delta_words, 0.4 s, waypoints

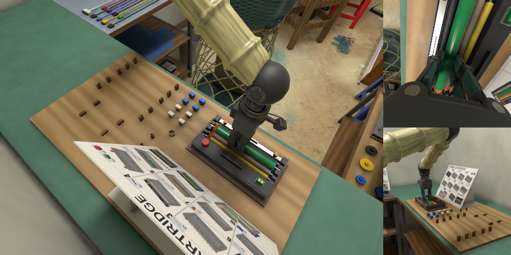R 150 520 276, -1 100 -3, -63 -3 -77, 23. Camera 585, 1 85 52, 100 -1 0

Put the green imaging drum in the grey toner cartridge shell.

R down 2 tipaway 0 open 10
